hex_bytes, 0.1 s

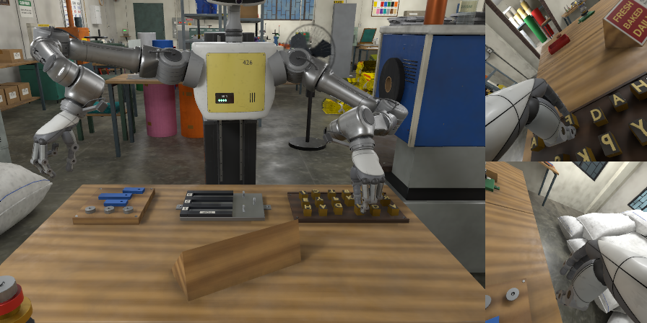R -475 345 891, 0 100 0, -69 0 -72, 29, tips 15 28 134, 25 73 135, 7 73 135, -11 44 72. L 317 442 879, 0 100 -2, -12 2 99, 9, tips 15 -32 134, 17 -67 135, 7 -47 78, -11 -43 69. Base. Camera 478, 0 34 94, 100 0 0

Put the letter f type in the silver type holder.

800800800800800800B8A800800800800800800800800800800800800820802772800800800FFF80080080080180F7FD8017FD7EB8008007F1800800800
